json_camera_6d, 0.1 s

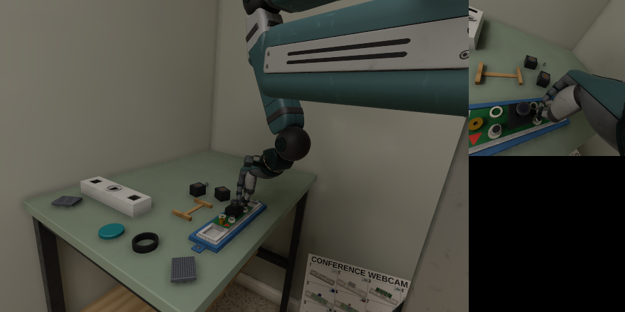R 19 123 665, -30 92 24, -28 -33 90, 7, tips 16 32 124, 15 63 125, 7 43 75. Base. Camera 1133, 8 -96 -26
{"arm": {"position": [0.019, 0.123, 0.665], "rotation": [-0.910, -0.201, -0.362, -0.284, -0.332, 0.900], "gripper": 0.007, "thumb": [0.016, 0.032, 0.124], "index": [0.015, 0.063, 0.125], "middle": [0.007, 0.043, 0.075]}, "base": [0.000, 0.000, 0.000]}

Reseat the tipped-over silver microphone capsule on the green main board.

{"arm": {"position": [0.019, 0.127, 0.666], "rotation": [-0.910, -0.200, -0.362, -0.284, -0.332, 0.899], "gripper": 0.008, "thumb": [0.015, 0.031, 0.124], "index": [0.015, 0.063, 0.125], "middle": [0.006, 0.043, 0.075]}, "base": [0.000, 0.000, 0.000]}
